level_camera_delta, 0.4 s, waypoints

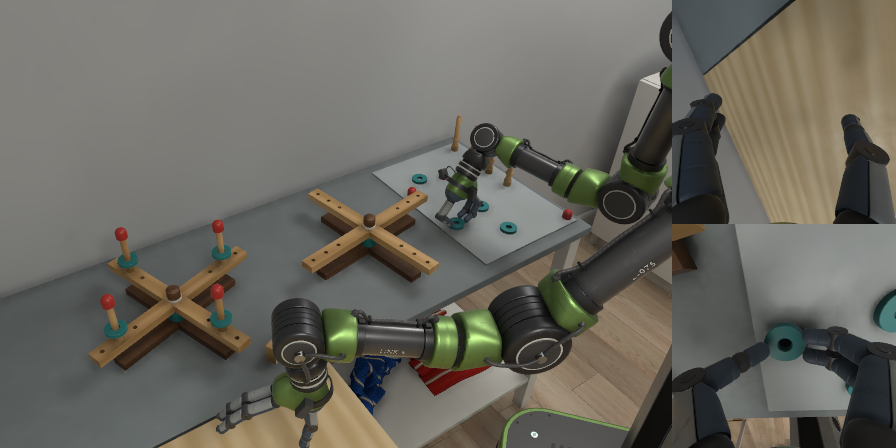R 318 1013 1299, 0 100 0, 81 0 59, 31, tips 0 -23 129, 12 25 131, -12 26 131. L -108 898 601, -53 85 -6, 84 53 9, 126, tips 0 75 145, 12 -74 147, -12 -74 147. Base. Camera 1033, 0 62 79, 100 -1 0

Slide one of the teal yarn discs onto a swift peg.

R529412555500522500485t500509496i500493498m500494498 L500500500501500500500 B500500500
